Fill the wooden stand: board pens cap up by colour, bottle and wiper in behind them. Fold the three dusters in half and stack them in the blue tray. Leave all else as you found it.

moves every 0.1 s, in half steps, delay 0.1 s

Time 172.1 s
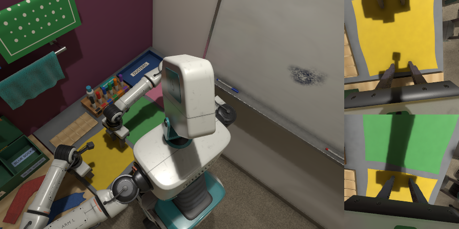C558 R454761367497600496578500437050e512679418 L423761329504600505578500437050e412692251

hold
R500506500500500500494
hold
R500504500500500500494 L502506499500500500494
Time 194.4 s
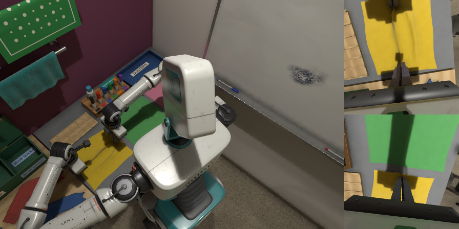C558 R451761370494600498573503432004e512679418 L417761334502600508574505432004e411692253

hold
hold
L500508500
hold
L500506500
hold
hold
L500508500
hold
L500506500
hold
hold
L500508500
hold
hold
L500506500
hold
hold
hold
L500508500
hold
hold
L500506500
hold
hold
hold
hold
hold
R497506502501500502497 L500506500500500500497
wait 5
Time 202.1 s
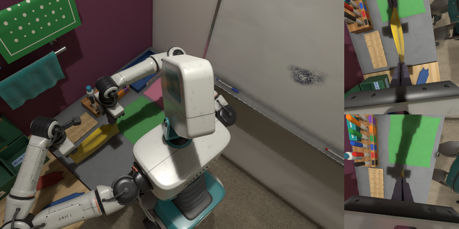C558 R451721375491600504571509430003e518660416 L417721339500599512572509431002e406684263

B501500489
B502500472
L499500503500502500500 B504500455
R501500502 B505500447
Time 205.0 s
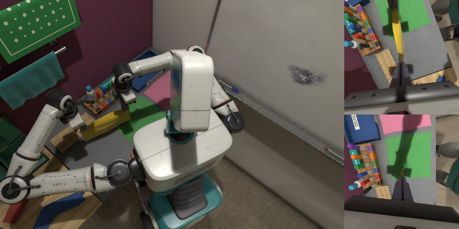C558 R464721395492599506556510418003e538660420 L423721367503599513557509418002e395684294

R533498555506496501500 L540498548509494499500
R539498565508494502500 L545498556509492499500
R543500567508494502500 L549498558510494500500
R543500567507494500500 L550498560510494500500
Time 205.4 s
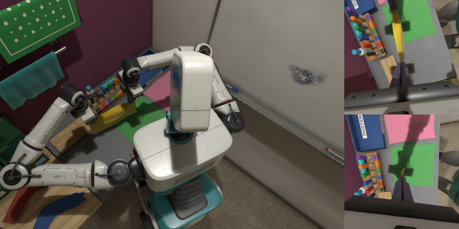C558 R470721405491599510558513420003e547660426 L430721375502598518560513421002e394681305

R542498568509494499500 L549498558510492500500e508476562
R542498568510494500500 L548500560510492500500
R542498568508494502500 L548498560510492500500
R540500567508494502500 L549498558510492500500
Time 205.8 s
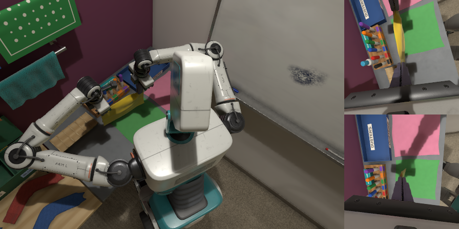C558 R480721422489598516563520424003e560661431 L442721390499597525565520426002e396676319

R540500567508494502500 L549498561510492500500
R542498566508492502500 L549498561510492500500
R542498568508492502500 L550498560510492500500
R542498568508494502500 L549500558508494502500
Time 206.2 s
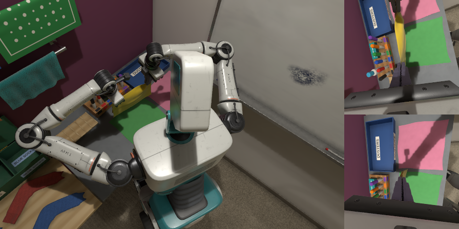C558 R490720437486597521566525429003e573664434 L453720404497595531569524432002e400673335

R540498570508494502500 L546500561509494503500
R538500571509494503500e552508501 L544498562511492502500
R535500570509494503500 L543498563511492502500
R535498570511494505500 L541500564509494503500
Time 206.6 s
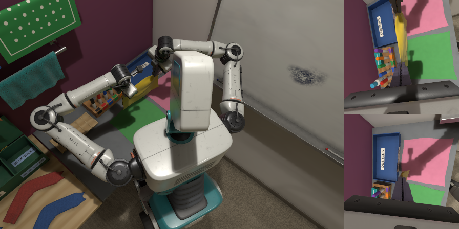C558 R499720452483595526569530434003e584666435 L464720417493593537572530438002e408671349

R535500570511496505500 L540500567509494503500e548484550
R535500570509496503500 L540498567512494504500e551486547
R534500571509494503500 L539498565511492505500
R534500571511494505500 L539500565509492503500
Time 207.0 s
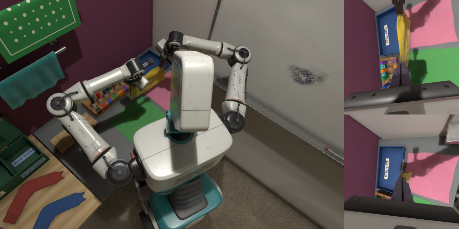C558 R507720468479592532571537440003e594670435 L473720432489590543575536444002e419668361

R531500571511494505500 L537500565511494505500
R523500569509496506500 L529500565511494505500
R504500567510496508500 L509500564512494507500
R486500565513496508500 L488502561512494507500
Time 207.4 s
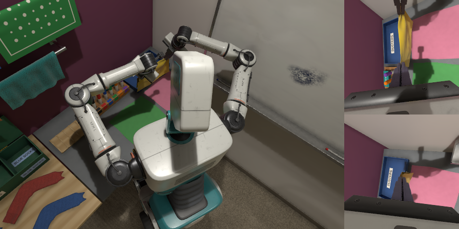C558 R513720484474589538572544446003e600674434 L481720446483586548576542451002e432667370

R465502562513496508500 L468502560514494507500
R452502561511496509500e470506509 L455504559513494508500
R448504559512496511500e465506509 L450504558513494508500
R447504558512496511500 L449504556513494508500
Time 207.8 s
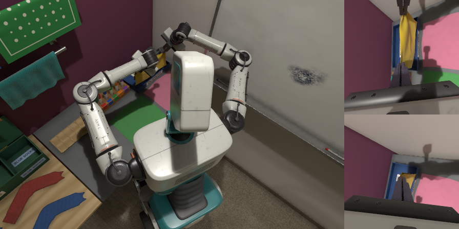C558 R507721498468584543571552452003e596676436 L475721460475581554576551459002e436669373

R445510554511498512500 L448508555511496509500
R444512553510498510500 L445512551511496509500
R447514546510498508500 L448514545510496508500
R449514539509498506500 L454516539508498504500
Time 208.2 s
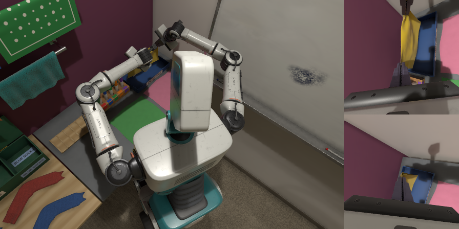C558 R497722509461578548567560457003e586679438 L465722471469575559574558465002e437672375

R456516532507498507500 L459516532506498506500
R465518526506500506500 L465516526505498504500
R473518521505500504500 L474518522504498502500
R478518517 L478518517502498503500
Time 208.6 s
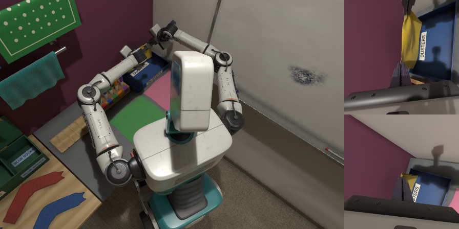C558 R486726518457574552565566462003e576683439 L455726480465570562572563470002e436676376

R485514513501500502500 L486514512
R490510507501500502500 L490510507501500502500
R495506503 L495506503
hold
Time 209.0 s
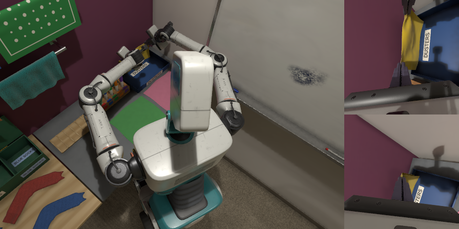C558 R482730521456572553564567463003e571685439 L451730483463569562571564471002e437678376

hold
hold
hold
hold
